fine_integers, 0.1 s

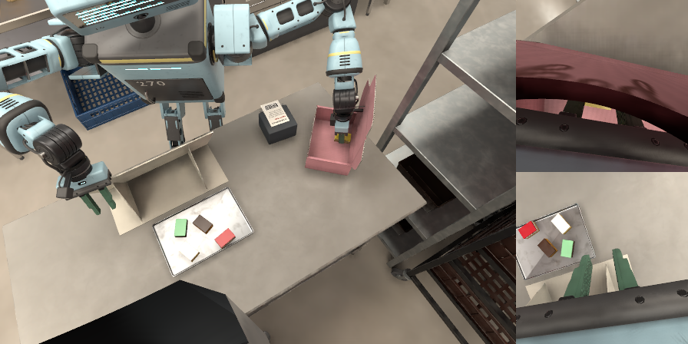R 572 -99 261, 36 15 -92, 39 -92 0, 30. L 190 643 23, 5 18 -98, 97 -24 0, 36. Base. Camera 878 330 1010, -47 -2 -88, 1 100 -2
57169,-9897,26083,-29464,-5945,-5953,3033,19032,64286,2260,-23835,-18584,-2259,3603,0,0,0

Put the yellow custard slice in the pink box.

57170,-9891,26077,-29464,-5946,-5951,3033,19045,64291,2269,-23835,-18584,-2260,4701,10,-3,-1
